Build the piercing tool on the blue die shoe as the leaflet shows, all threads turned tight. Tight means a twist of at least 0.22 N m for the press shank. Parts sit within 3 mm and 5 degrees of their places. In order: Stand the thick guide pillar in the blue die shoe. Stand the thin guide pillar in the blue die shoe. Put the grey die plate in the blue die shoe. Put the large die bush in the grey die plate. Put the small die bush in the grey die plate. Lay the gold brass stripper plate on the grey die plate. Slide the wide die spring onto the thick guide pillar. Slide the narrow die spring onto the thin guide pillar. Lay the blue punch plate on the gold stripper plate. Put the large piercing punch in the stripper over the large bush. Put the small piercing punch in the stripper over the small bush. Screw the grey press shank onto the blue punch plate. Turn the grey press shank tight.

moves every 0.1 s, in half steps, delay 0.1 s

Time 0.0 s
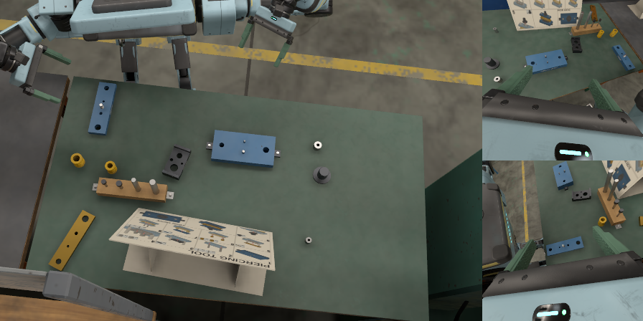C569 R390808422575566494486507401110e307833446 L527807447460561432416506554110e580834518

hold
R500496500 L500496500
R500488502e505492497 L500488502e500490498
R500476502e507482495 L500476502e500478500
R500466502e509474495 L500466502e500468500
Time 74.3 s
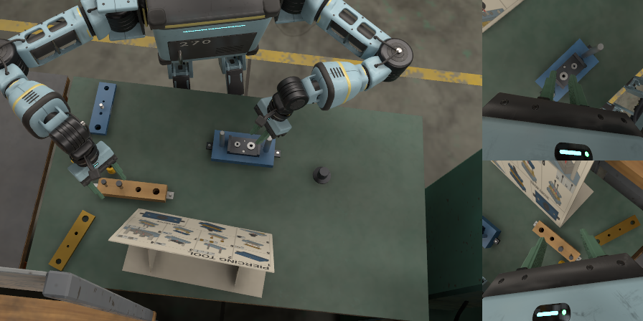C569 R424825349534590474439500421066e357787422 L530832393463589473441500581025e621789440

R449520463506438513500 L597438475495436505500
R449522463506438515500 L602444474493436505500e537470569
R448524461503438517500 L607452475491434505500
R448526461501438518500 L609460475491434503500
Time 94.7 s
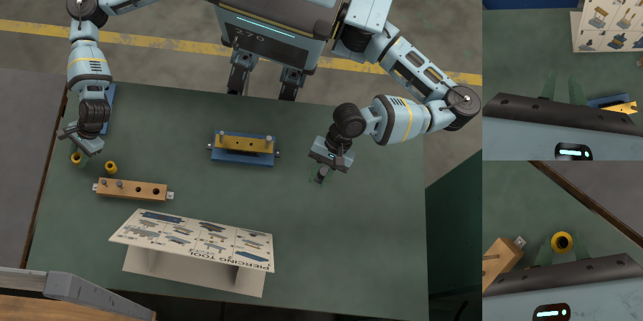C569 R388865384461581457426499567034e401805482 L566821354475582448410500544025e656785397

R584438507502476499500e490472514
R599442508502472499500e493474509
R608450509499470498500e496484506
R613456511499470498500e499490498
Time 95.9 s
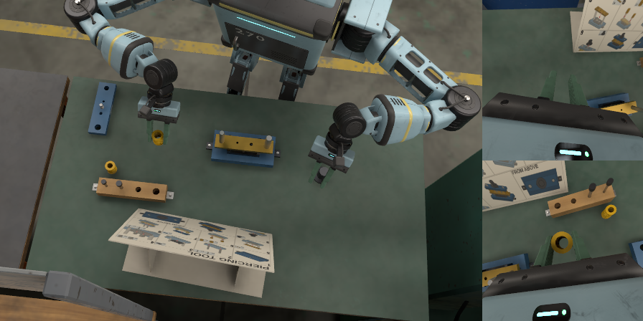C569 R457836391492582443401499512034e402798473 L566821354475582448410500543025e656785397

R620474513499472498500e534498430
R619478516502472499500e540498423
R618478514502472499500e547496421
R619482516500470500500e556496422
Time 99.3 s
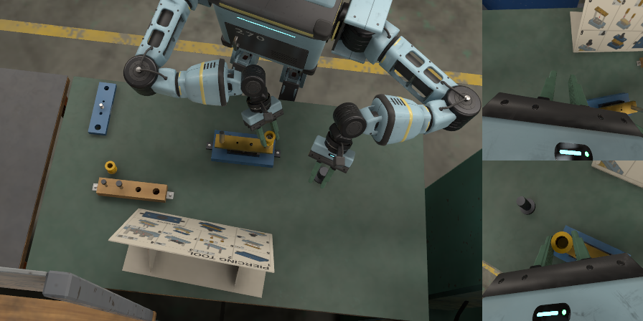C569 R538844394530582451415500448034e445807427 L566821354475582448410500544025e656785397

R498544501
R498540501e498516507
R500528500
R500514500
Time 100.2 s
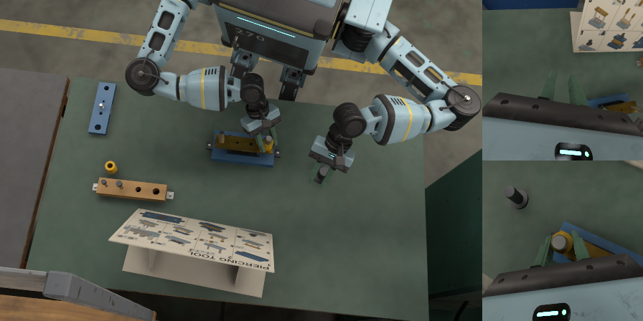C569 R538853394530582451415500448034e445811429 L566821354475582448410500544025e656785397

hold
hold
hold
hold
R500476500
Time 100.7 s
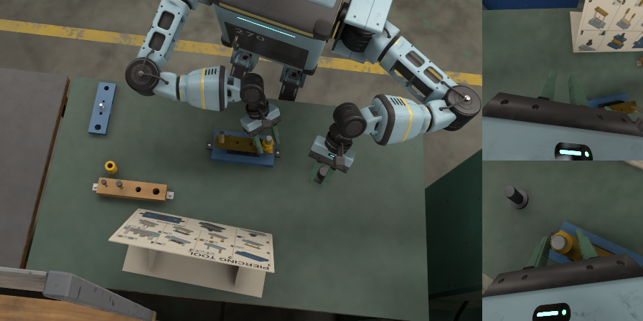C569 R538853394530582451415500448050e445811429 L566821354475582448410500544025e656785397

R498448501500500500503
R491420499500504500500
R478408498500508500500
R441426490501514502500e460450508
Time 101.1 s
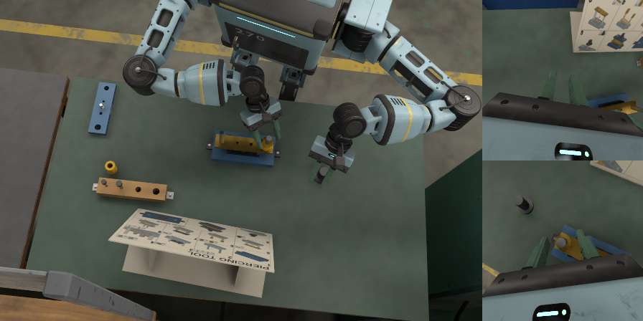C569 R536840394529582451414500450053e445806427 L567821354475582448410500544025e656785397

R403456485503520501500e432464529
R382476482503524501500e417482548
R379490483503524501500e418492556
R379496483500524500500e421492563
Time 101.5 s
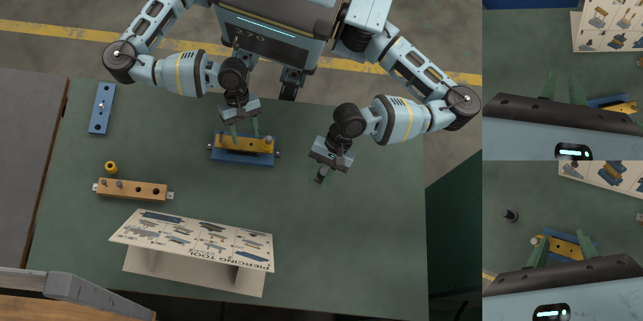C569 R512831390519583448406500465053e427798436 L566821354475581448410500544025e656785397

R379504483501524502500e427496568
R379504483501524502500e436496569
R379510483503524501500e443498570
R379514485503524501500e449500570
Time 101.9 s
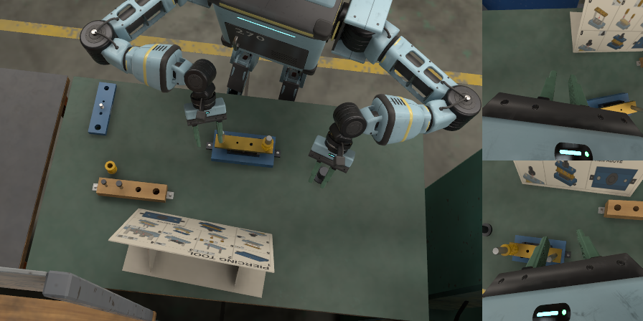C569 R488832387510584446402500481053e416797448 L566821354475582448410500544025e656785397

R380514482502524499500e457496567
R380518482502524499500
R379520485501524502500
R382522486501526502500
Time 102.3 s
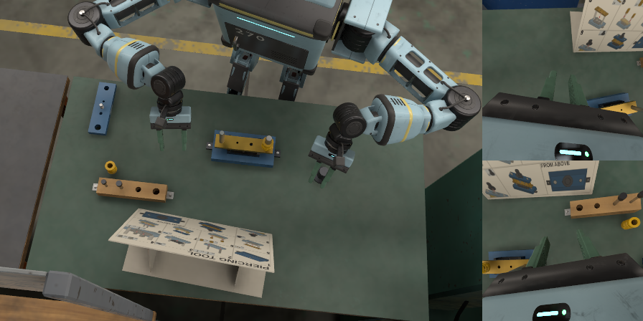C569 R459836383499584446400500501053e404797466 L566821354475582448410500544025e656785397

R382526486502526499500
R382530486502524499500
R384534485503524501500e487496535
R390540485501524502500
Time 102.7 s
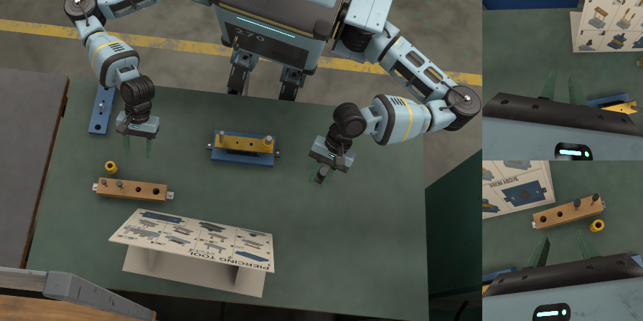C569 R433843380489585449402500520053e401798475 L566821354475582448410500544025e656785397

R399546486500522500500
R423548492502518499500
R447542496500514500500
R473534497501510502500
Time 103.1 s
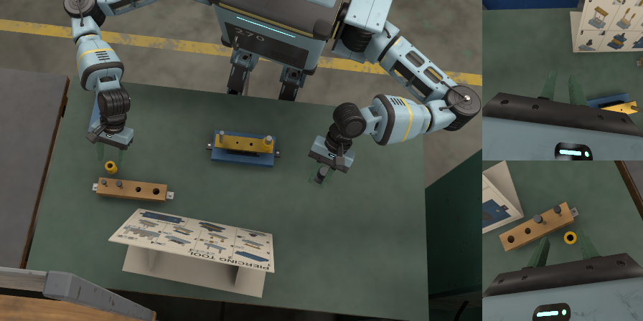C569 R416853378483586452406500533053e401800478 L566821354475582448410500544025e656785397

R490524497501506502500
R499512498
hold
hold
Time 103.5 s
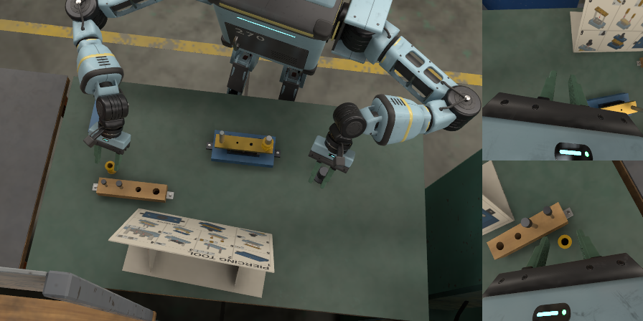C569 R414856378481586452407499536053e401802477 L566821354475582448410500544025e656785397

hold
R498518501
R498536501
R500544500
R500542500
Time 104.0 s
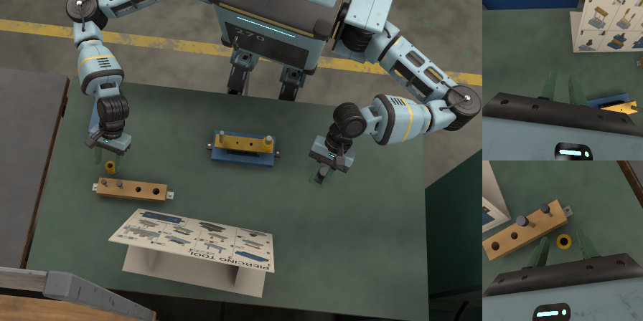C569 R414860378481586452407499536053e401803477 L567821354475582448410500544025e656785397

R500536500
R500528500
R500514500
hold
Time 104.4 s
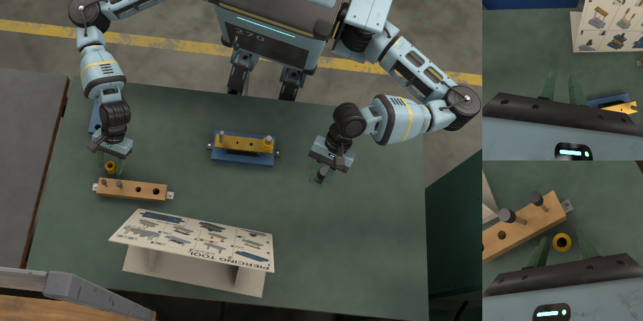C569 R414868378481586452407499536053e402807477 L566821354475582448410500544025e656785397

hold
R500500500500500500460
R500500500500500500460
R500500500500500500460
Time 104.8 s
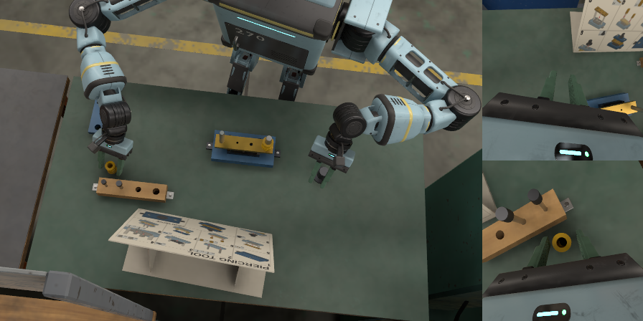C569 R414868378481586452407499536044e402807477 L566821354475582448410500544025e656785397

R500500500500500500463
hold
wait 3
R505476502499496498500
R515450505499490498500e490474508
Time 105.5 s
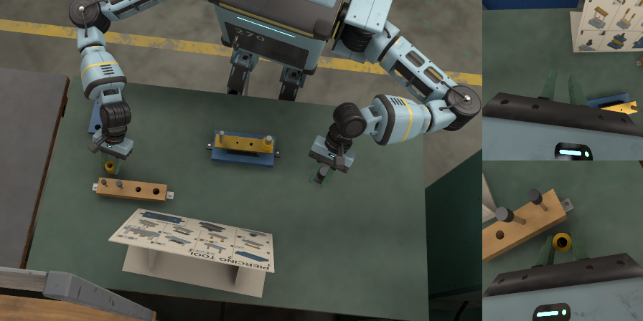C569 R414868378481586452407499536030e402807477 L566821354475582448410500544025e656785397

R538434511500482500500e489468510
R565432519500474500500e492472512
R584434524500470500500e493476509
R594442529500470500500
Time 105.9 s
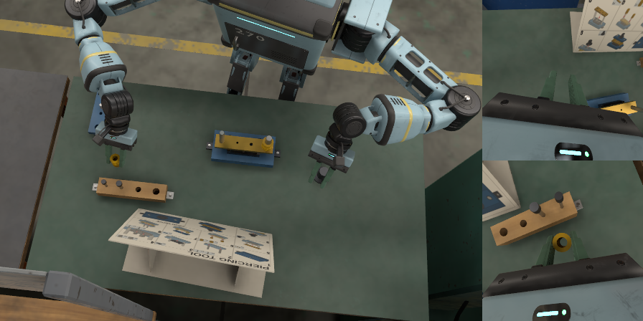C569 R424853381489585449402500521030e400800480 L566821354475581448410500544025e656785397

R599452532500470500500
R601452531500470500500
R604458532502468499500
R605460531502468499500
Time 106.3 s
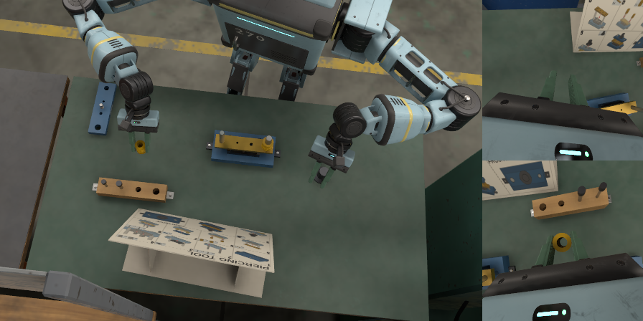C569 R446843388500586448400499498030e400797478 L566821354475582448410500544025e656785397

R606464533500468500500e509488467
R606468533500470500500e511488462
R607472535500470500500e517492453
R609474534501468497500e521494447
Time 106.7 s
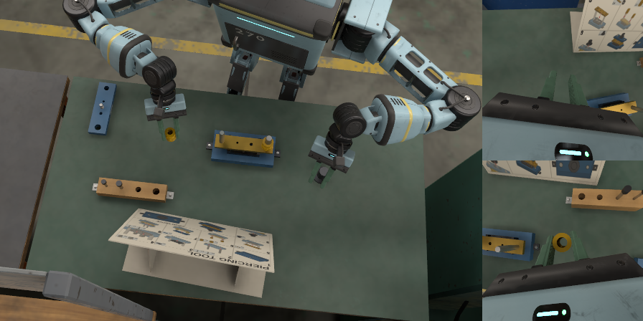C569 R466836394511586450403499477030e402796472 L566821354475582448410500544025e656785397

R604480534502470499500
R597484532500472500500
R578496527500478500500
R556502518500484500500
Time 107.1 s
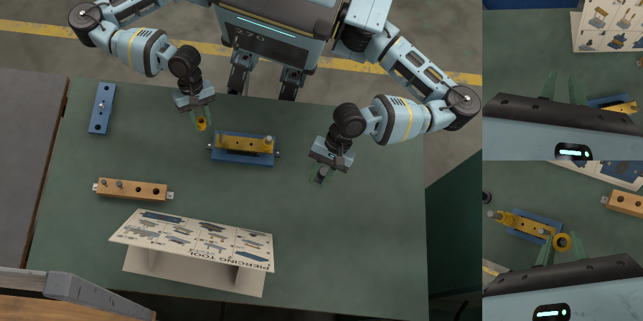C569 R491831403523586454411499454030e409795457 L567821354475582448410500543025e656785397

R532508512500490500500
R517512506499494498500
R508510504501496497500
hold
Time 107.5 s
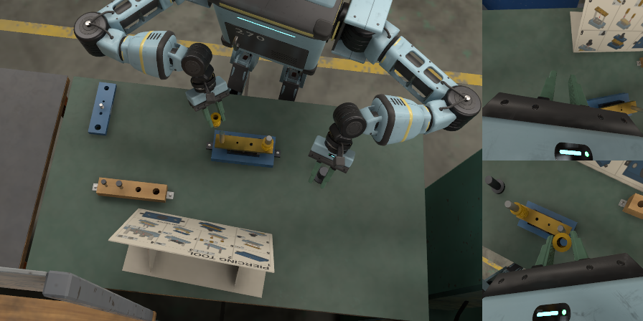C569 R498833405527586456415500448030e411797454 L566821354475582448410500544025e656785397

hold
hold
hold
R510502481
R522506466
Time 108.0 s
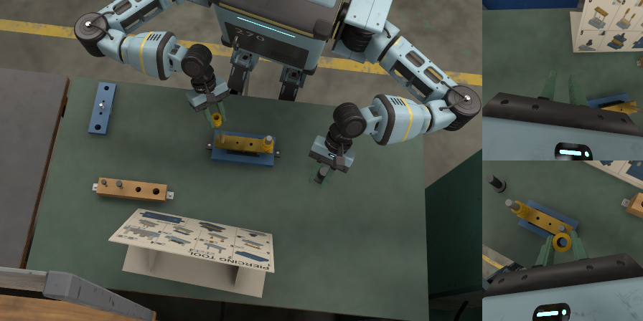C569 R498834403527586456415500448030e412798453 L566821354475582448410500544025e656785397

R522510468499500503500
R515510477
R507508491
R501508497e500498500
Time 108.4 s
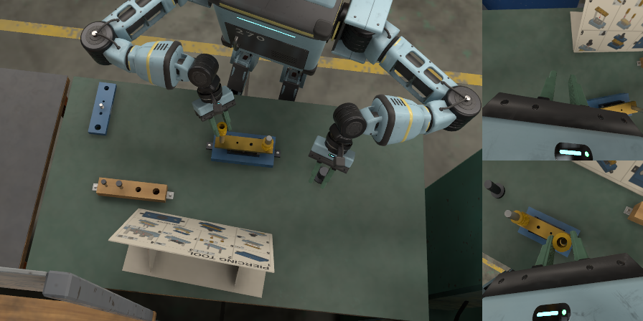C569 R502836398526586456415499448030e415799449 L567821354475582448410500543025e656785397

R498510501
R498508501
R500506500
R500502500
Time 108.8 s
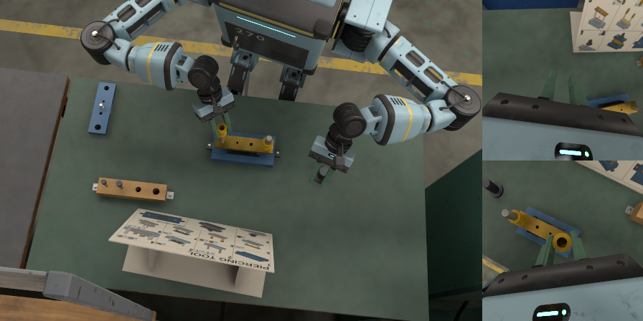C569 R502838398526586456415499448030e415799449 L566821354475582448410500544025e656785397

hold
hold
R500518500
R500538500
R500544500
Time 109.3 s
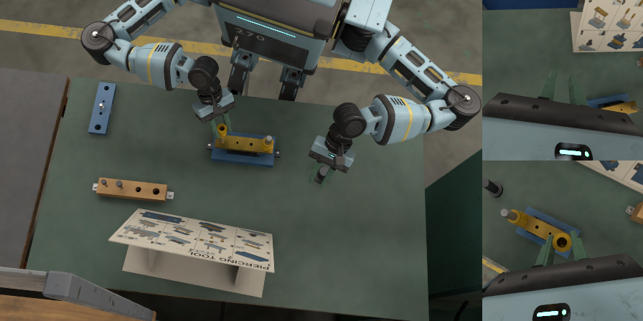C569 R502841398526586456415499448030e416802449 L567821354475582448410500544025e656785397

R500544500
R500544500
R500542500
R500528500
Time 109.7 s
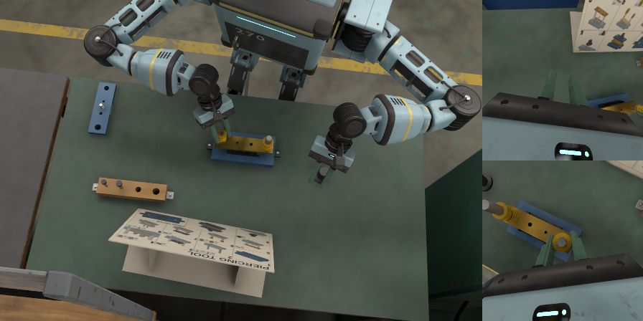C569 R502850398526586456415499448030e416808451 L566821354475582448410500544025e656785397

R500514500
R498506501
hold
hold
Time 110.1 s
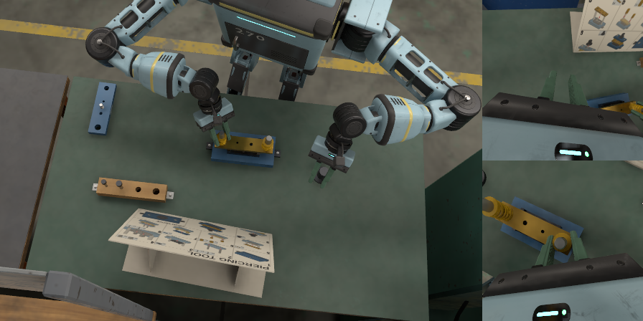C569 R502853398526586456415499448030e416809452 L567821354475582448410500544025e656785397

hold
R500500500500500500516
hold
hold
hold
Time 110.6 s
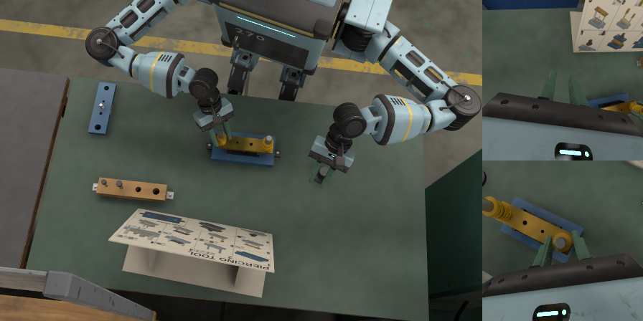C569 R502853398526586456415499448046e416809452 L566821354475582448410500544025e656785397

hold
hold
R499476503503502501532e498480490
R493452509503504501500e494464489
R468444533506510504500
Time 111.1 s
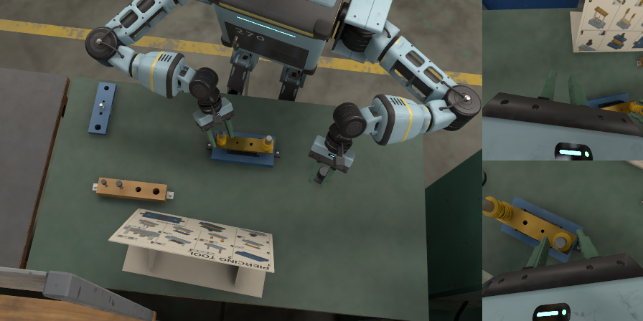C569 R501850399525586456414499449067e415805451 L566821354475582448410500544025e656785397

R438450557513516506500
R409462553515520507500
R388476537518522508500
R380488532518522508500e450464591
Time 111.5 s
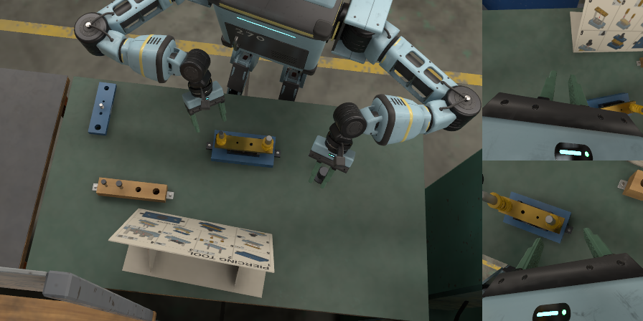C569 R486840409516591461408499460078e406797463 L566821354475582448410500544025e656785397

R378494534515520507500e455468602
R382500544515518505500e462474610
R387504552514518503500
R392506559514518503500
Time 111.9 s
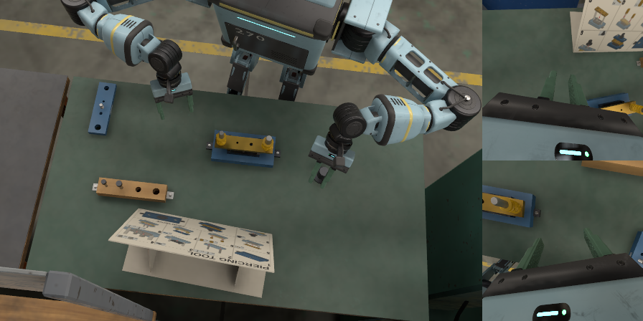C569 R460839417508595470404499473078e397791487 L566821354475582448410500544025e656785397

R395510567515518505500
R400514571517518505500
R402518570518520502500
R396524543516522503500
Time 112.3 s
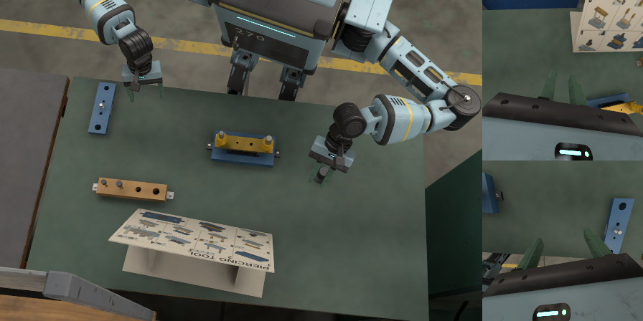C569 R441841430502598479401499485078e396789505 L566821354475582448410500544025e656785397

R388528509516520503500
R386536491517520500500
R394542484515518501500
R420544487513514501500
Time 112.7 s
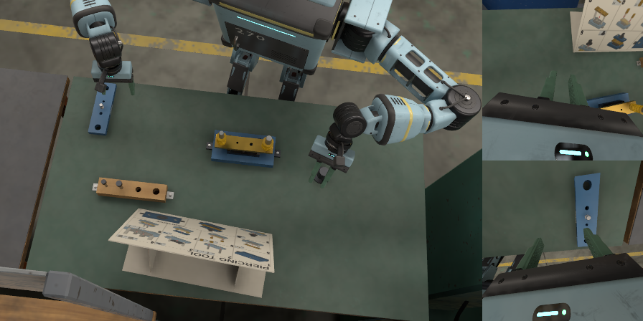C569 R414848434500600493400500503078e397788513 L567821354475582448410500544025e656785397

R448540492509512501500
R472532493505508502500
R490524495503504501500
R497514499
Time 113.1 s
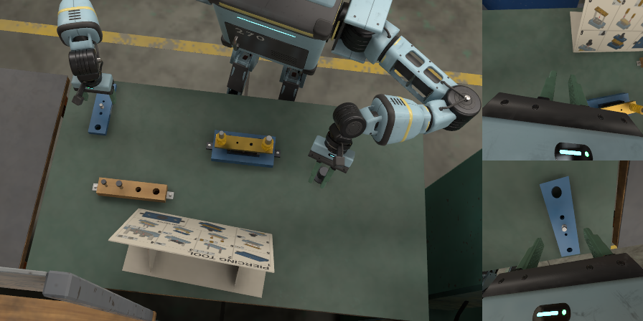C569 R404856433499600499400499510078e397791509 L566821354475582448410500544025e656785397

hold
R500500500
hold
hold
R497518499
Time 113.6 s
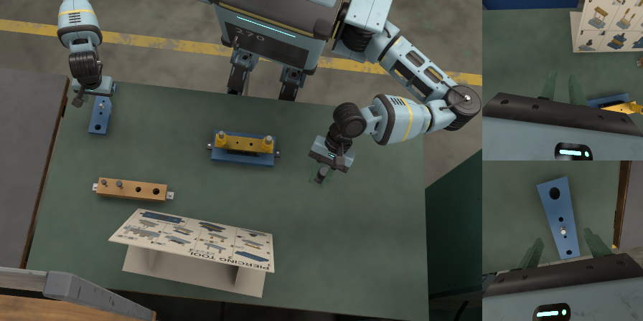C569 R404858433499600500401499510078e397791509 L566821354475582448410500544025e656785397

R495536498502500499500e499502485
R495546498
R499542496
R500536500
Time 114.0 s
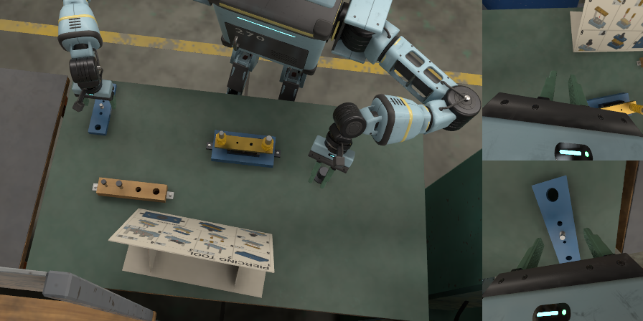C569 R403865432500600500401500510078e397792506 L566821354475582448410500544025e656785397

R501528502
R500516500
hold
hold
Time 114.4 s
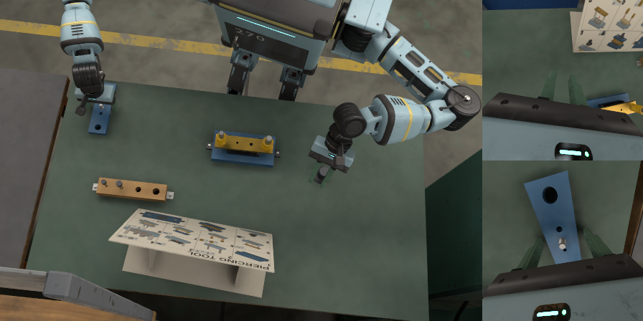C569 R403870432500600500401500510078e397793506 L566821354475582448410500544025e656785397

hold
R500498500501500502460
R500500500501500502460
R500500500500500500460
R501500502499500498460
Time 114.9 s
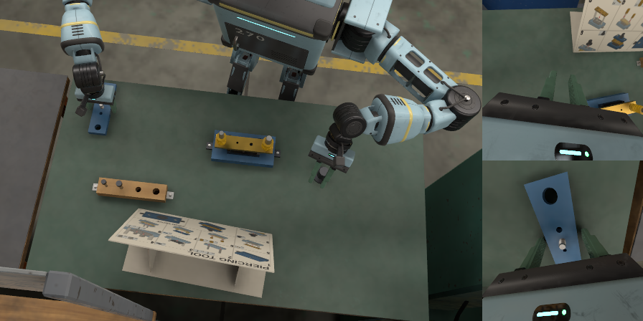C569 R403870432499600501401499510063e397793506 L566821354475582448410500544025e656785397

R498500501500500500490
R500500500500500500490
R500500500500500500490
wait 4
R506476500500494500500
R518450497500488500500
